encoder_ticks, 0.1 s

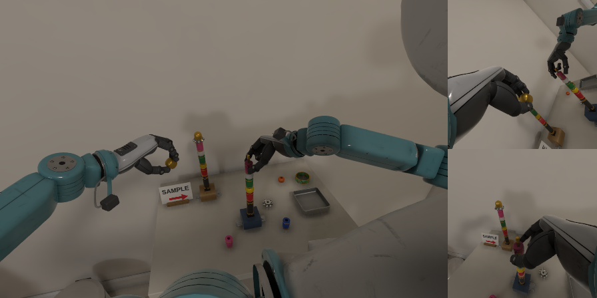R joints 70 11 -69 100 31 -64 97, 525 128 245, 0 68 -73, 100 -1 0, 21, tips 15 21 124, 15 72 125, 6 43 74. L joints 137 96 -133 110 150 -31 -70, 486 338 313, 43 -44 -79, -56 56 -62, 18, tips 15 -30 124, 24 -62 125, 7 -63 125. Torso joints 280. Base. Camera 23 213 635, 84 -3 -55, -9 -99 -9
2848,2178,1264,3185,2400,1316,3150,21,15,21,124,15,72,125,6,43,74,3606,3135,540,3304,3760,1696,1256,18,15,-30,124,24,-62,125,7,-63,125,280,0,0,2048

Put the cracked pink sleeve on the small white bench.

2848,2179,1264,3185,2400,1316,3150,16,15,25,124,15,69,125,6,43,74,3606,3135,540,3304,3760,1696,1257,3,17,-43,121,23,-55,123,6,-57,123,280,0,0,2048
